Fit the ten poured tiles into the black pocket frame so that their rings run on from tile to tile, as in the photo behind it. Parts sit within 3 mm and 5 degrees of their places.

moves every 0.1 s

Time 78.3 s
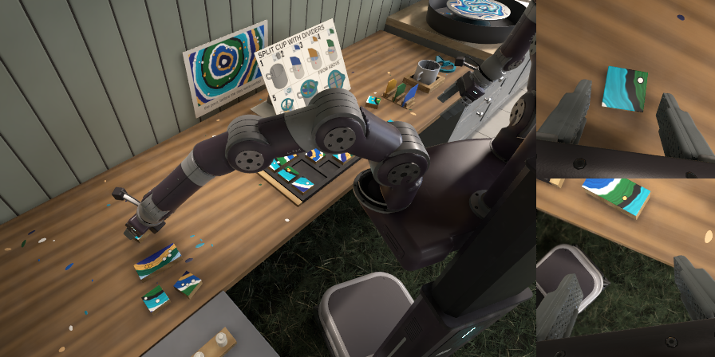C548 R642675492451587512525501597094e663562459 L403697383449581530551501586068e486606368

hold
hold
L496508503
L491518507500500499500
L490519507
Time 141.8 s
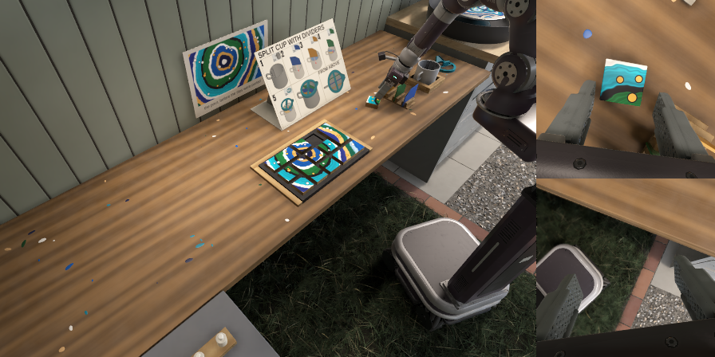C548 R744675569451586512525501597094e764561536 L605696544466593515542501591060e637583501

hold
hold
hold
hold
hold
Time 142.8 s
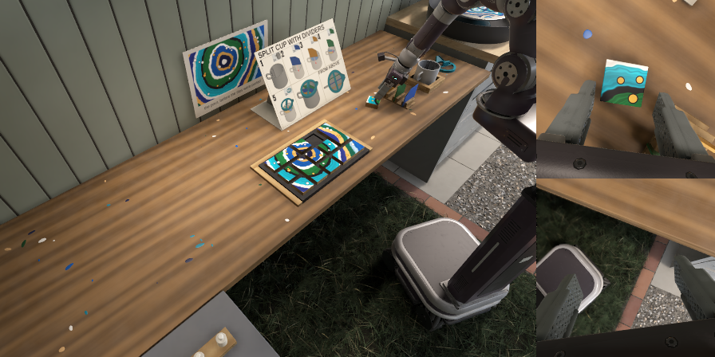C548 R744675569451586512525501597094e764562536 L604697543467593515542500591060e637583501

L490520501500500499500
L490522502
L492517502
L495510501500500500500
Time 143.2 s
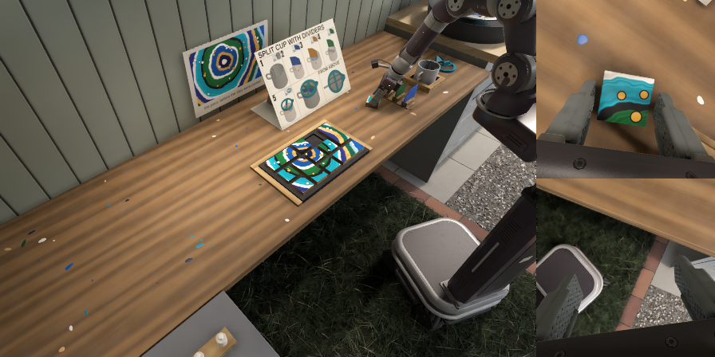C548 R744675569451587512525501597094e764562536 L600705545468593515542500591060e634591504

L498504500500500500460
L500500499500500500460
L500498499500500500460
L500498499500500500490
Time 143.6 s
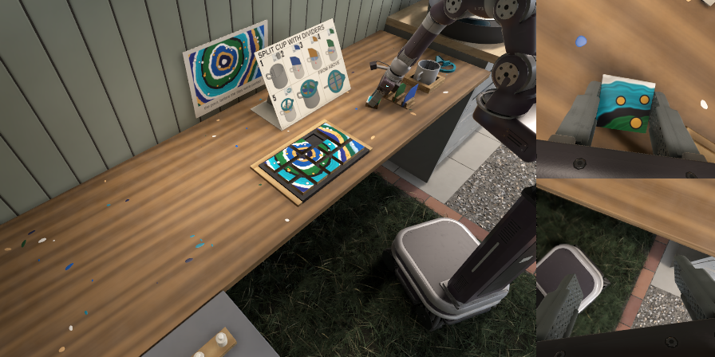C548 R744675569451586512525501597094e764561536 L600706545468594514542500591050e633592504

L500499499500500500490
L500499499501500500490
hold
hold
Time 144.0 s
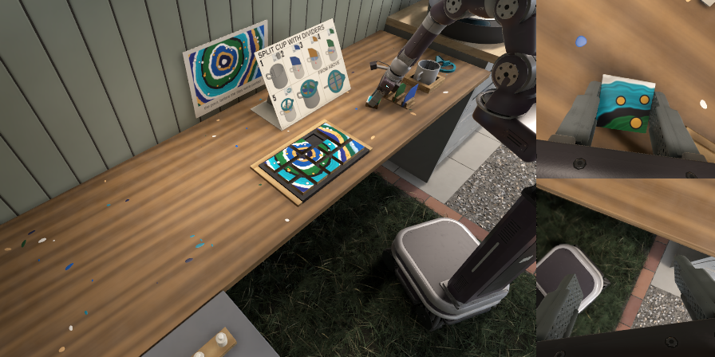C548 R744675569451586512525501597094e764562536 L600706545468593515542500591050e633592504

hold
hold
L500486499
L499474498500501500500
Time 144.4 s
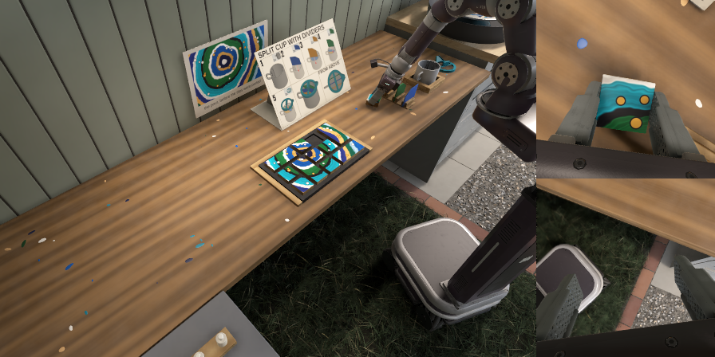C548 R744675569451587512525501597094e764562536 L600702545468593515542499591050e633590503

L495471494499504500500
L490475490499509500500
L483481485500514500500
L478487481500517500500
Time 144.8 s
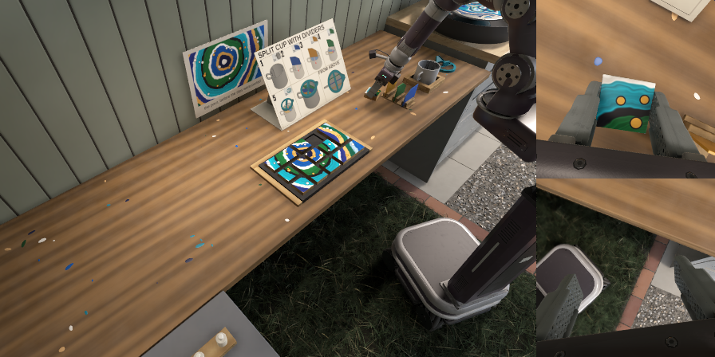C548 R744675569451586512525501597094e764562536 L595693540471593520556500583050e630580499

L477492480500518501500
L477494480500519501500
L478495480499519500500
L478495480499518500500
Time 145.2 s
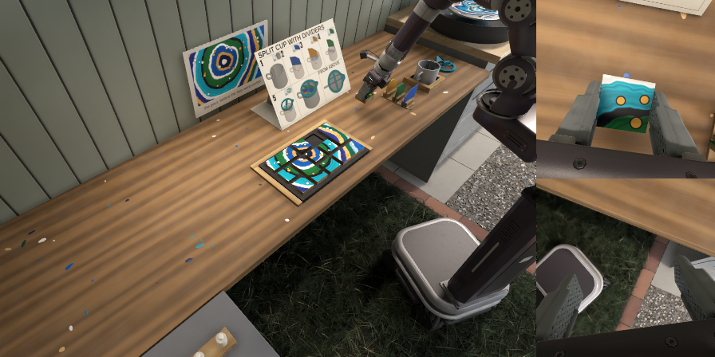C548 R744675569451586512525501597094e764562536 L585690532477594527577500564050e621575492

L478497480500518500500
L477497480500519501500
L478497480500519501500
L478497480500518500500
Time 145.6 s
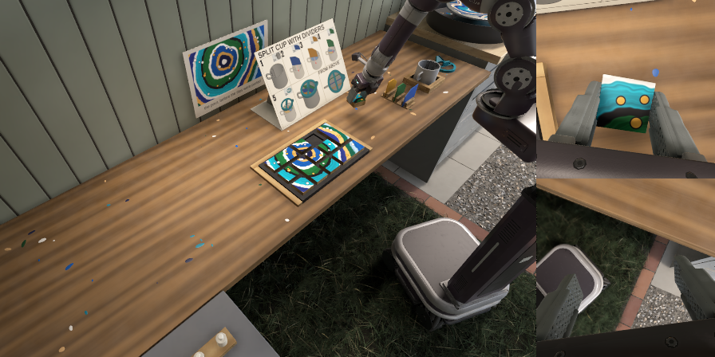C548 R744675569451586512525501597094e764562536 L577689525484593533591500542050e610573487

L478497480500518500500
L478498479500518500500
L479499479500519501500
L479499479500519501500
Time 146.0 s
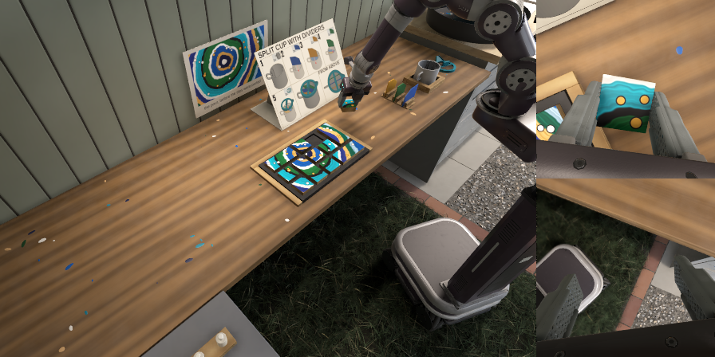C548 R744675569451586512525501597094e764562536 L567689516494593536599500515050e600573480

L479499480500519500500
L479500480499518500500
L478500479499518501500
L479500479500519501500
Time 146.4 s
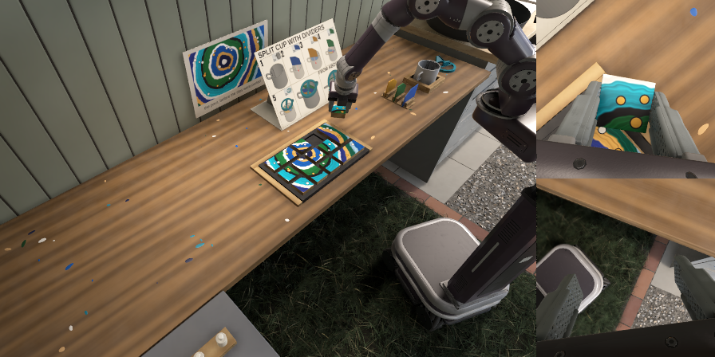C548 R743675569451587512525501597094e764562536 L557689507506593536599500483050e592578473

L479501479500519500500
L479502479500518500500
L479502478500518500500
L479502478500519500500
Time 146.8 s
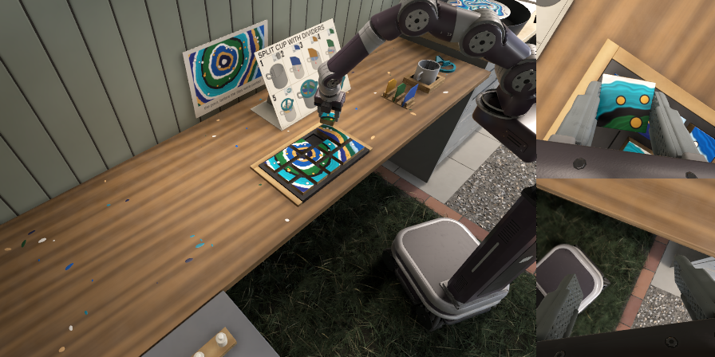C548 R743675569451587512525501597094e764562536 L547690497516593533590500456050e586586467

L479502479499519501500
L480504480499518501500
L481506481500517500500
L483509483500515500500
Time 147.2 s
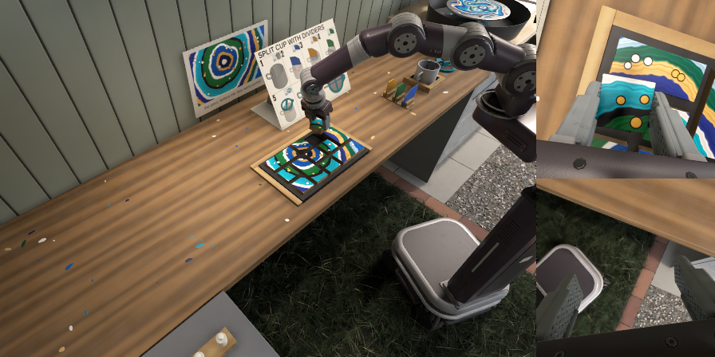C548 R743675569451587512525501597094e764562536 L538693489525593527575499434050e581598463

L488513487500511501500
L493514491500507501500
L497512495500504501500
L499509499
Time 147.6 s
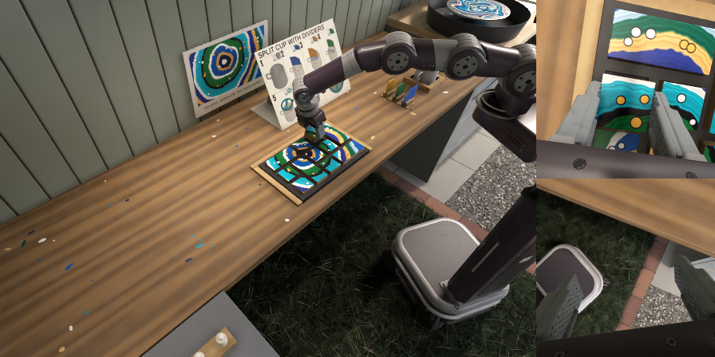C548 R743675569451587512525500597094e764562536 L535699485527593525568500426050e579609462

L501506500
L501503500
L501501499
hold
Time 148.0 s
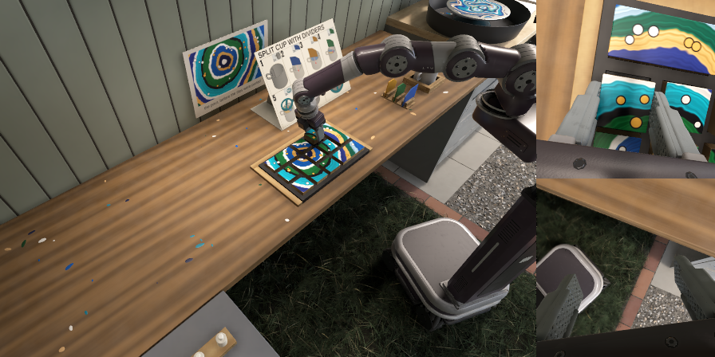C548 R743675569451587512525500597094e764562536 L535700486527593525568500427050e579611462

hold
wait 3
L502498500
hold
L502498500
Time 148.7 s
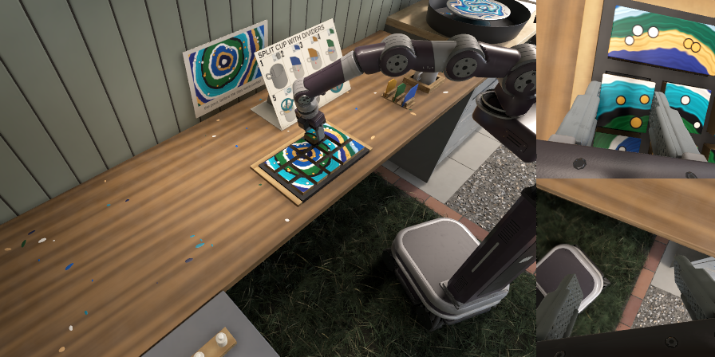C548 R743675569451587512525500597094e764562536 L535700486526593525568500427050e579610462

hold
hold
hold
L502501500
L502502501500501499500
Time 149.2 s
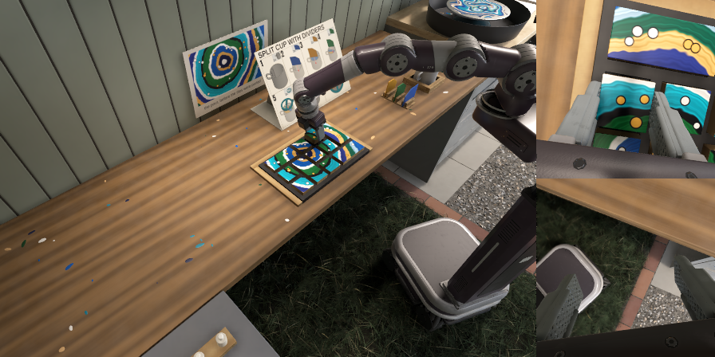C548 R743675569451587512525500597094e764562536 L536700486527593525568500427050e579610462

L502504501
L501504500
L501504499500500501500
L501504499
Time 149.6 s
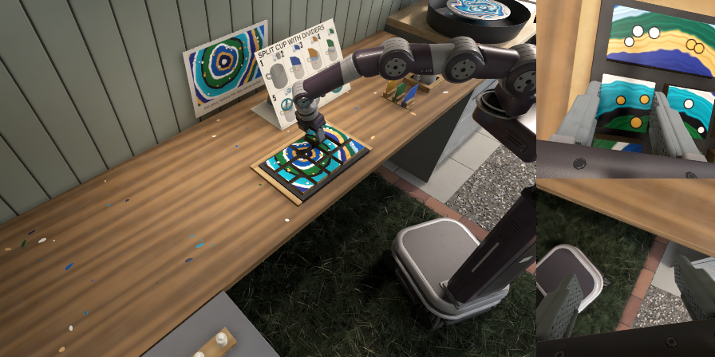C548 R743675569451587512525500597094e764562536 L536702486528593524567499426050e578613462

L501504500
L501504500
hold
hold
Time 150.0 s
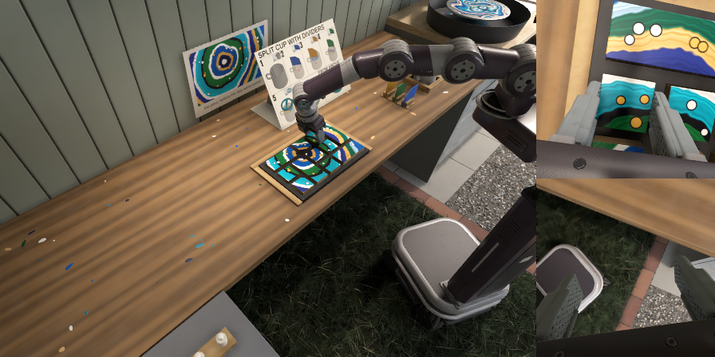C548 R743675569451587512525500597094e764562536 L536704486527593524567499426050e579615462

L501499500500500500510
L501499500500500500505
hold
L501491499
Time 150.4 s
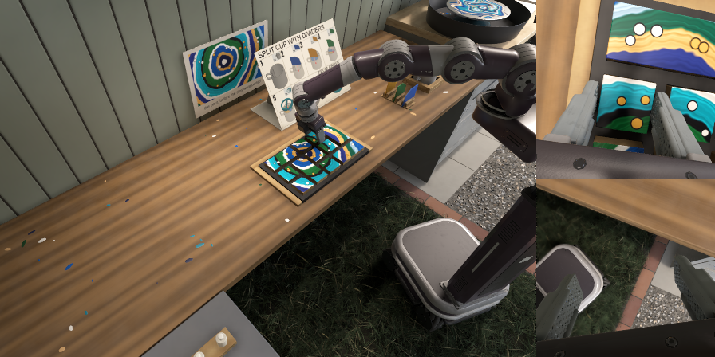C548 R743675569451587512525501597094e764562536 L536704486527593524567499426055e579615462

L502480499
L507471497
L516466495
L525464492
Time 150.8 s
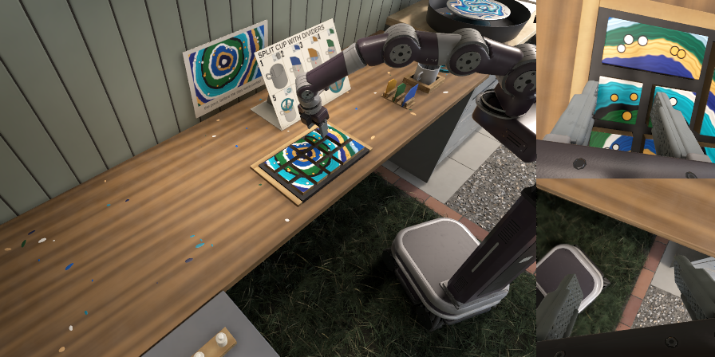C548 R743675569451587512525500597094e764562536 L539694485527593524568500426055e580601462

L533464489500500500539
L538467488
L539472488
L532479490
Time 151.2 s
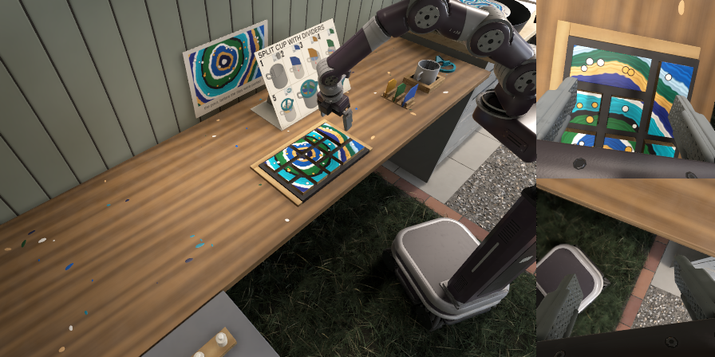C548 R744675569451587512525501597094e764562536 L554681481526593525568501426094e588578459

L523485493
L514492495
hold
hold
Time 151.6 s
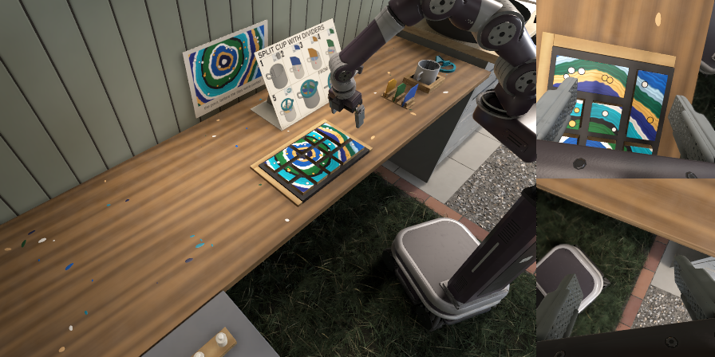C548 R744675569451587512525501597094e764562536 L560677479526593524568500426094e592572458

hold
hold
hold
hold
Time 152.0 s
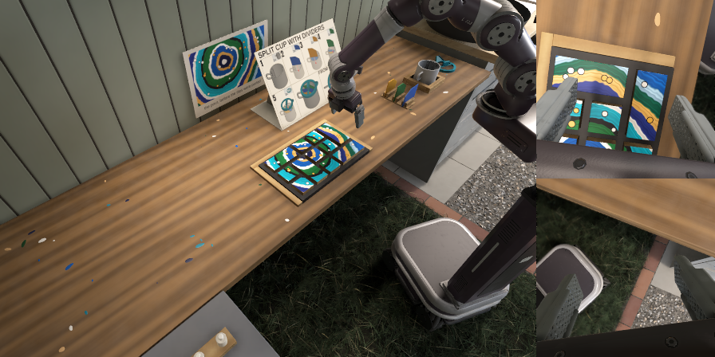C548 R743675569451587512525500597094e764562536 L560677479527593524568500426094e592572458

hold
hold
hold
hold
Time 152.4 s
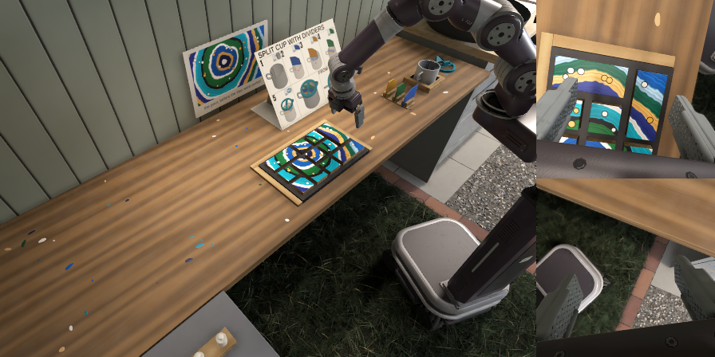C548 R743675569451587512525501597094e764562536 L560677479527593524568500426094e592572458

done
